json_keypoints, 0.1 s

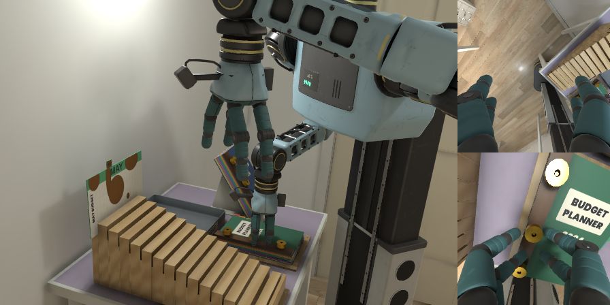R 150 -145 60, 1 -1 -100, -42 -91 1, 33, tips 19 -25 131, 19 23 131, -19 16 129, -19 -17 129. L 415 219 443, 0 0 -100, 0 -100 0, 112, tips 19 66 131, 19 -66 131, -19 -66 131, -19 66 131. Base. Camera 681 778 663, -39 -86 -33, -92 40 6
{"right": {"points": [149.0, -143.8, 180.2, 160.8, -121.0, 60.0, 138.6, -168.7, 60.4], "thumb": [18.8, -25.5, 131.1], "index": [18.6, 23.3, 131.3], "middle": [-18.6, 16.2, 129.0], "ring": [-18.6, -17.3, 129.2]}, "left": {"points": [415.0, 218.9, 563.1, 414.7, 153.0, 443.1, 414.8, 284.7, 443.0], "thumb": [18.6, 66.1, 131.0], "index": [18.6, -66.1, 131.0], "middle": [-18.6, -66.1, 131.0], "ring": [-18.6, 66.1, 131.0]}, "base": [0.0, 0.0, 0.000]}

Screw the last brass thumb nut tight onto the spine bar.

{"right": {"points": [148.1, -155.7, 180.0, 143.6, -129.7, 60.0, 152.8, -182.0, 60.1], "thumb": [18.8, -24.3, 131.0], "index": [18.6, 25.0, 131.2], "middle": [-18.6, 24.2, 131.0], "ring": [-18.6, -24.3, 131.2]}, "left": {"points": [415.1, 218.4, 563.3, 415.0, 152.6, 443.2, 415.0, 284.3, 443.3]}, "base": [0.3, -0.1, 0.000]}
